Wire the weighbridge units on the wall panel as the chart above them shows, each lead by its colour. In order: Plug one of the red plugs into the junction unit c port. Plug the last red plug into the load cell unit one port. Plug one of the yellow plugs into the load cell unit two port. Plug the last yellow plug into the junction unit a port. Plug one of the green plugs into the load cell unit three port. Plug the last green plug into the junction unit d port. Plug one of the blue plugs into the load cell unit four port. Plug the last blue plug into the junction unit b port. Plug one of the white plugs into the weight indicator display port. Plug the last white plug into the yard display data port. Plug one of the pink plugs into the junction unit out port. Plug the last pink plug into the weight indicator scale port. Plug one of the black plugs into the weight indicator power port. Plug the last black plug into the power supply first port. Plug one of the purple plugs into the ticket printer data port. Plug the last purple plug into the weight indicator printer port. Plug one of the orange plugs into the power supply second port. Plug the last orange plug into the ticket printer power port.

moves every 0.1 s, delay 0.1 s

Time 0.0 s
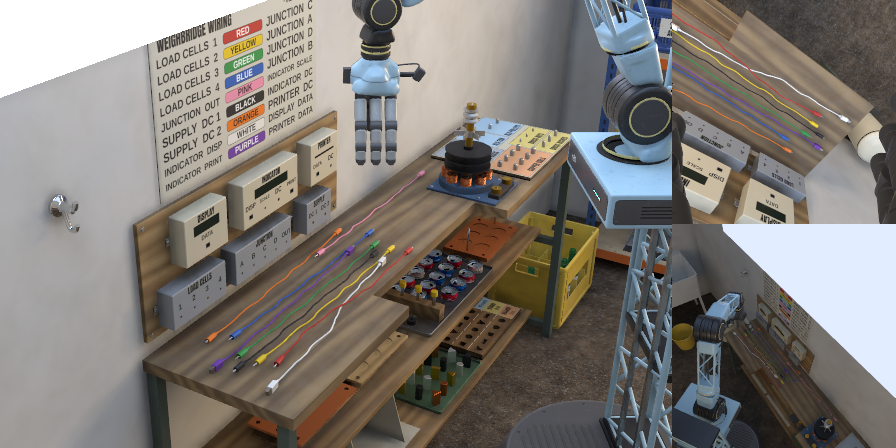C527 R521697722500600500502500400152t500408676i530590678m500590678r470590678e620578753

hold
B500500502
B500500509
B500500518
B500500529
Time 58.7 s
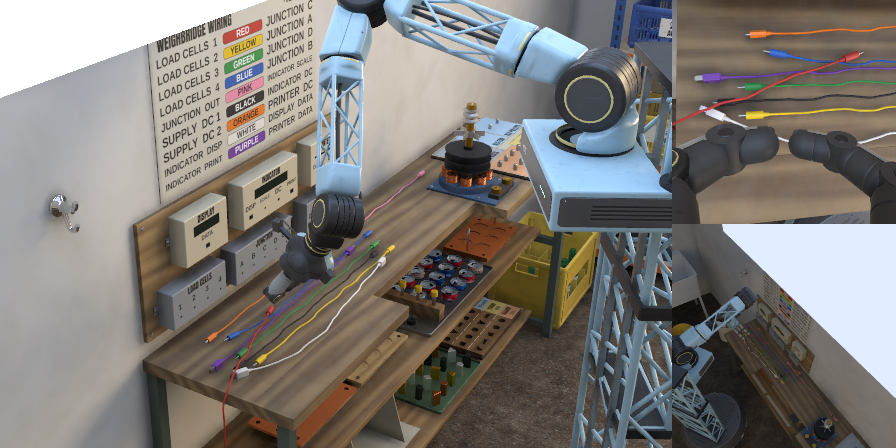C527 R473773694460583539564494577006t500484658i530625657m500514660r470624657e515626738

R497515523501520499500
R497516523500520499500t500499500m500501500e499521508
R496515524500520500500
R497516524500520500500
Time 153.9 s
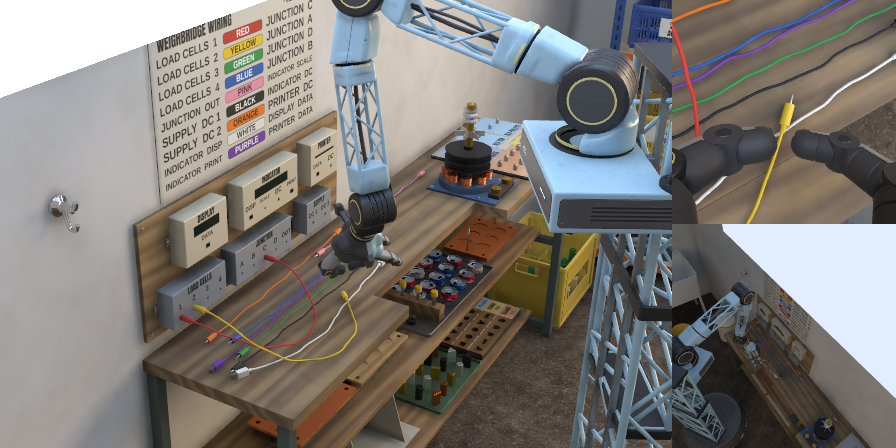C527 R508793751482583552589492544010t500482657i530624658m500516660r470624657e514622733

R511523504500515499500t500499500
R503524506500510500500
R495524508500505500500m500499500
R492521509
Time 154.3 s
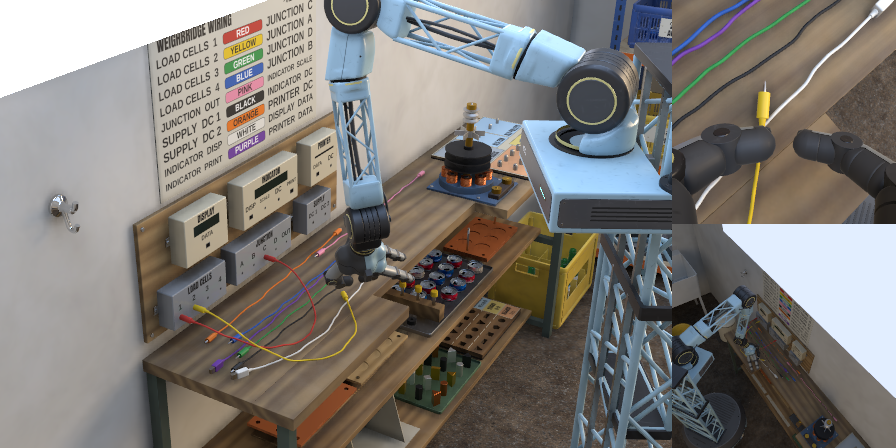C527 R513802753493584554596491525012t500481658i530624657m500517660r470625657e512631734

R492517507
R495509504500500500500
hold
hold
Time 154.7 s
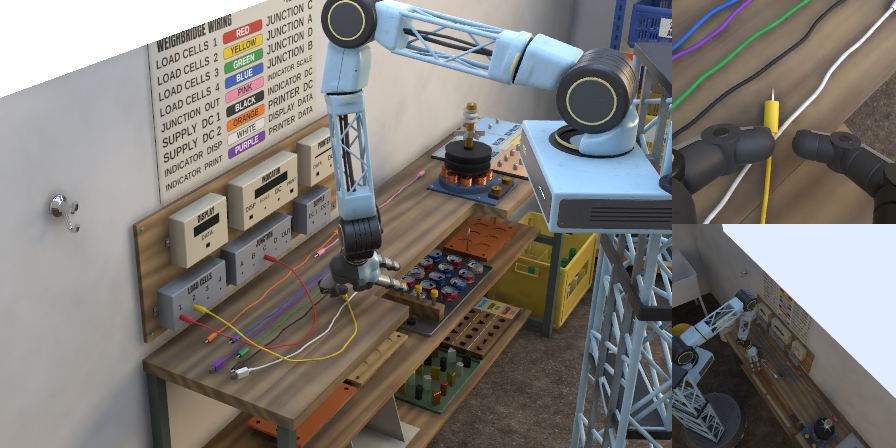C527 R510809756494584555597491524012t500481658i530624657m500516660r470625657e511637734

hold
R497503502501499498500
R493507503501499495500
R493510503501499495500
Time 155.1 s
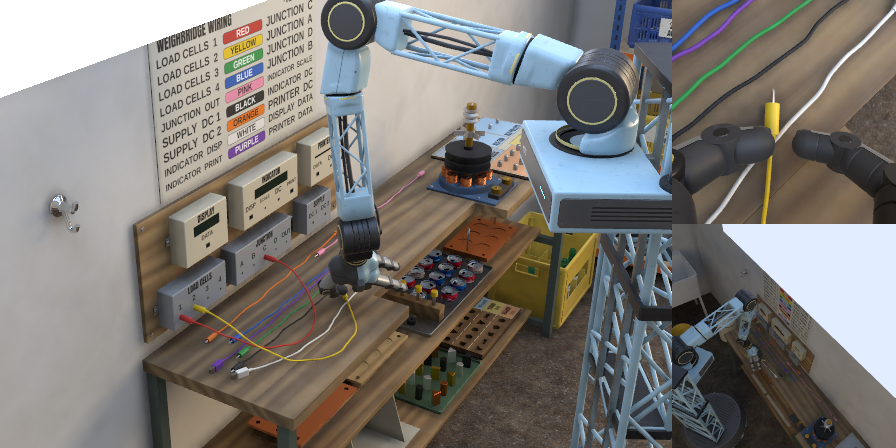C527 R509810756495583555596489524012t500481658i530624657m500516660r470625657e511638734

R495510502501499496500
R499510501
R499509500
R500506500
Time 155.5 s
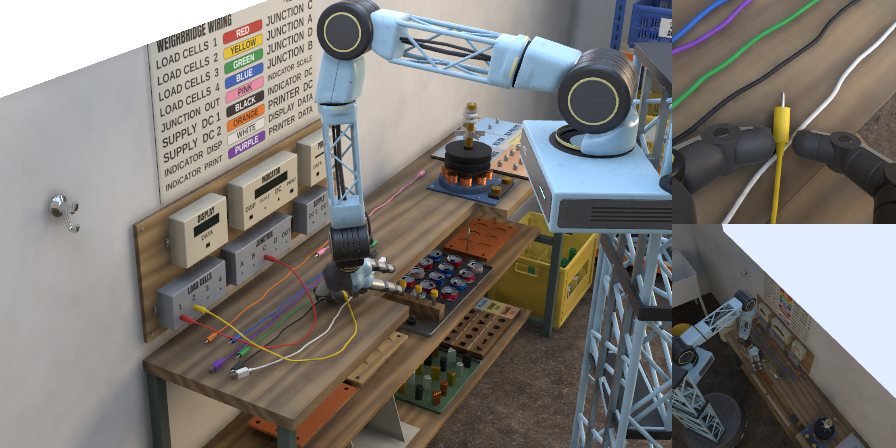C527 R508814757499583556595484525012t500481658i530624657m500516660r470625657e509642730

R500502500
Rt500500501
hold
hold
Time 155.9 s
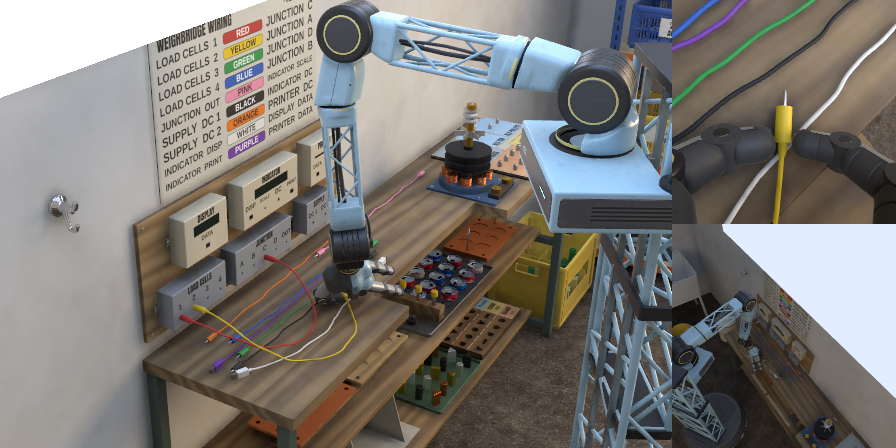C527 R508815757499583556596484525011t500481657i530624657m500516660r470625657e509643730

Rt500503500m500496500
Rt500505500m500495500
Rm500495500
Rt500501500m500498500
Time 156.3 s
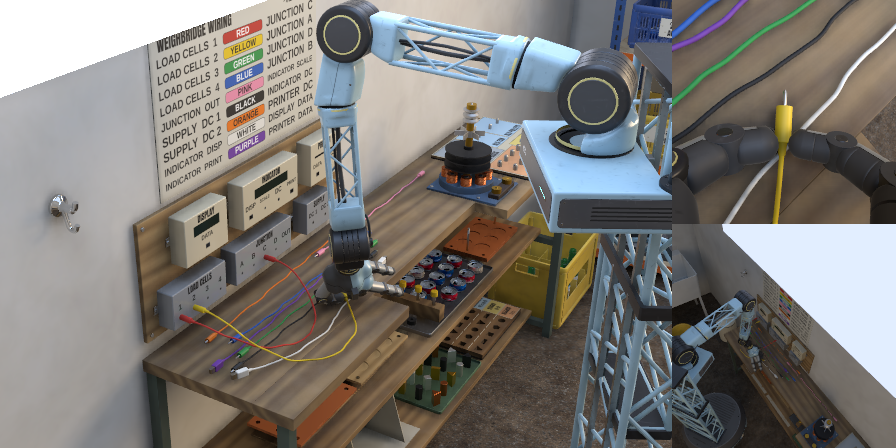C527 R508815757499583556596484525006t500484658i530624657m500513660r470625657e509643731

Rt500501499i500499501m500495497r500498502
Ri500497502r500495504
Rt500503498i500496503m500494496r500494505
Ri500496503m500494497r500493506
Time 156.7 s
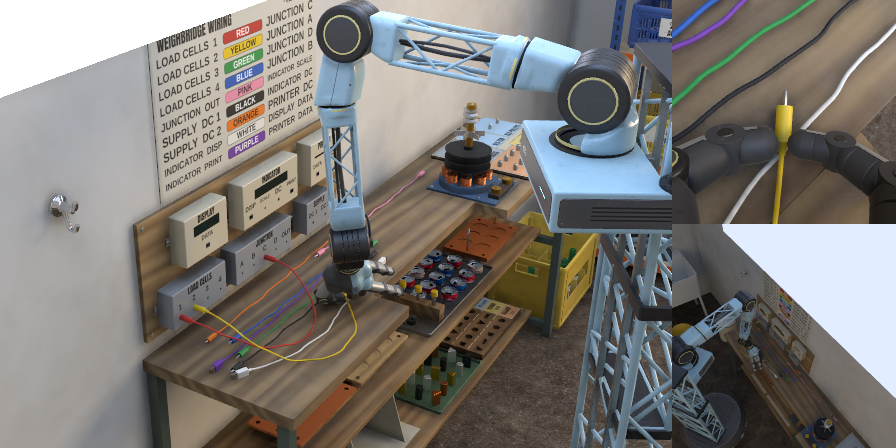C527 R508815757499583556595484525006t500484658i530622659m500513660r470622659e509643731

Rt500504498i500492506m500493497r500493505
Ri500492506m500492496r500492506
Rt500505498i500492506m500491496r500492506
Rt500505497i500492505m500491495r500492505
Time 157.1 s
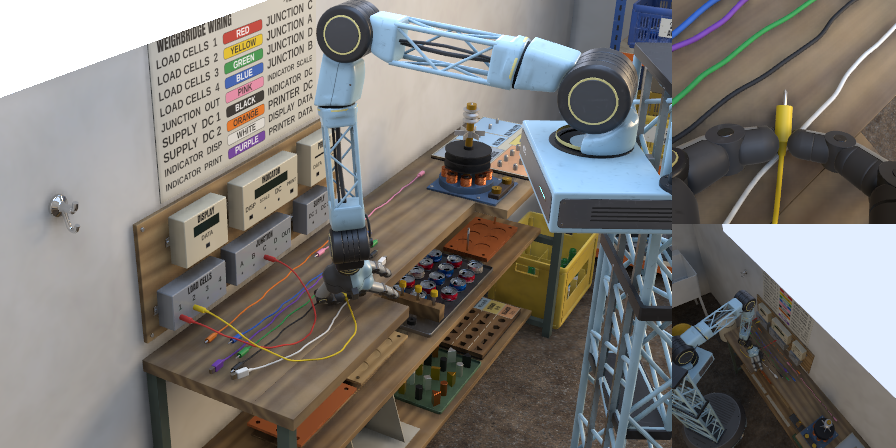C527 R508815757499583556596484525005t500484658i530614665m500513660r470613666e509643731

Rt500506497i500492505m500490495r500492505
Ri500492505r500492505
Ri500492505m500489494r500492505
Rt500507496i500492505m500488493r500492505
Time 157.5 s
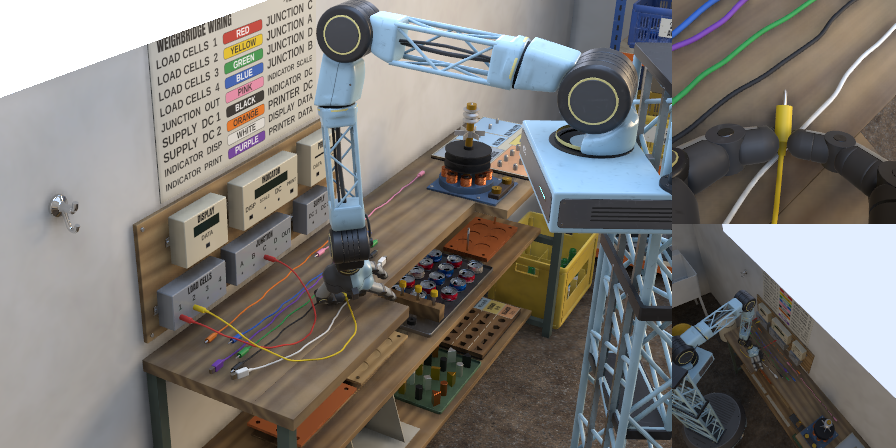C527 R508815757499583556595484525005t500484658i530605671m500513661r470606670e509643731

Rt500508496i500493504m500487493r500494503
Rt500509495i500496502m500486492r500495502
Ri500499500m500485492r500496502
Rt500510495i500504498m500485491r500497501
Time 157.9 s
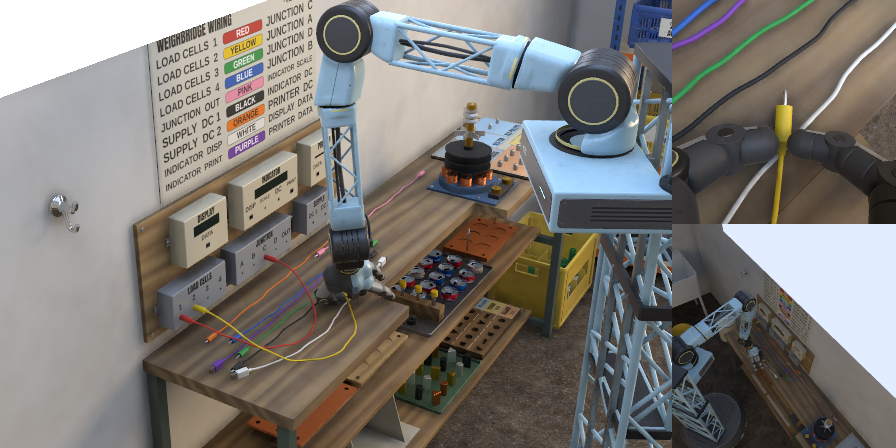C527 R508815757499583556595484525005t500484658i530598675m500513661r470605671e509643730

R499500500t500510494i500507496m500484490r500501500
R499499500i500508496m500483490r500502499
R500498500t500511493i500506496m500482489
R501497499r500501499
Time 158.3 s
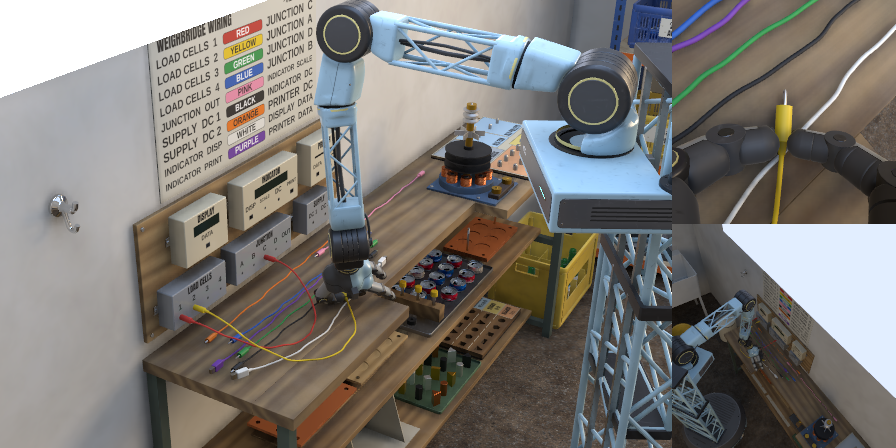C527 R508815757499583556595484525005t500484658i530605671m500512661r470607670e509643730

R501495499t500512493m500481488
R501489499i500498502m500480488r500497502
R502479499t500510494i500494504m500483490r500493504
R502469498500498500500i500492505r500492505
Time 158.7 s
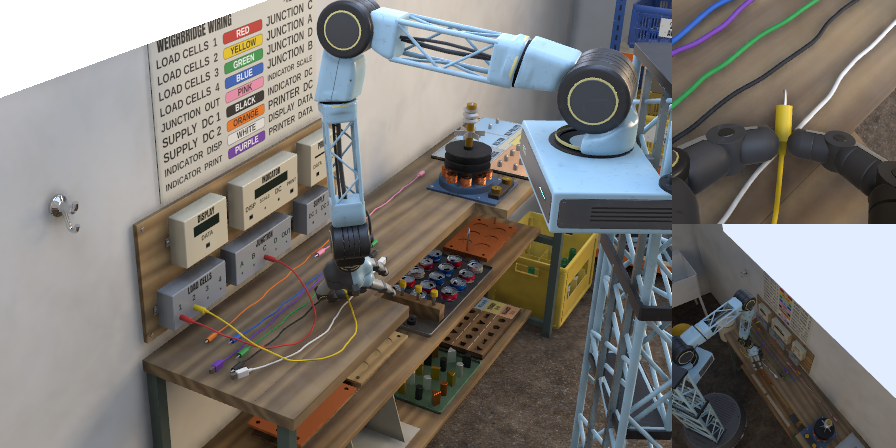C527 R508811757499583556595484525005t500484658i530606670m500512661r470606671e509641730

R501462496500495501500i500494503r500493503
R496457495499491501500i500496502r500495502
R489453494499487501500i500496501r500496501
R478457491499483501500t500513492i500496501m500480487r500497501
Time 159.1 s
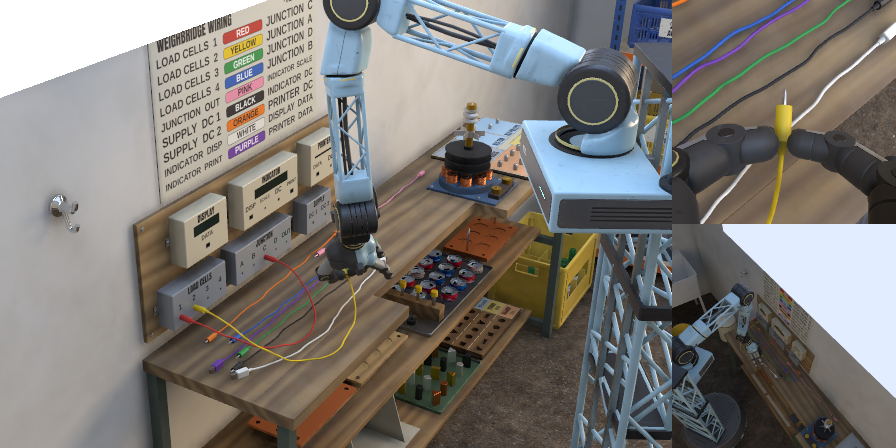C527 R507796755493583555593486534005t500484658i530599675m500512661r470597675e512626730

R467468485499481502500t500515490i500497501m500477484
R458481481499481502500t500516490m500475483
R452491479499482502500t500517489i500501500m500474482r500501500
R450498478499482502500i500502499m500473482r500503499
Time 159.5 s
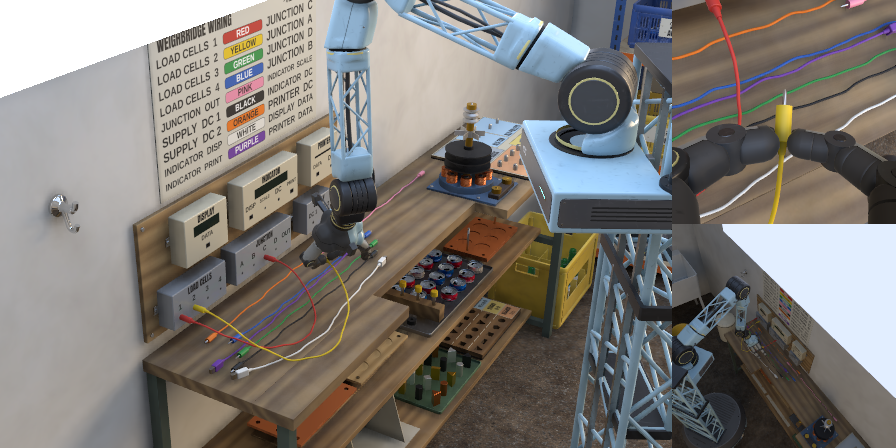C527 R493784749477584550581488557005t500484658i530596676m500512661r470595676e515612726

R450502478499482502500i500503499m500473481r500504499
R452509480499483502500t500518488i500503499m500472480r500503499
R456520483499483502500r500502499
R463525491499486502500m500471479
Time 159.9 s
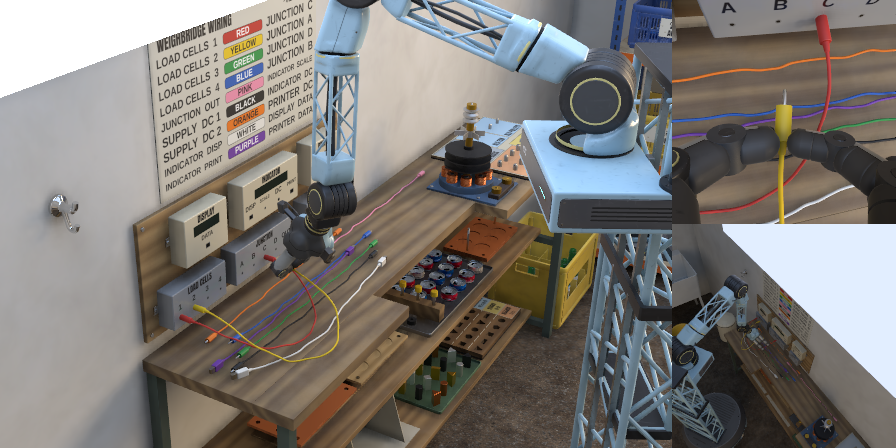C527 R473786740464583542566490575005t500484658i530599674m500512661r470599674e513613721

R468521503499491502500t500519487m500470478
R473514511499496501500
R478508513t500520486i500499500m500469477r500499500
R484504510
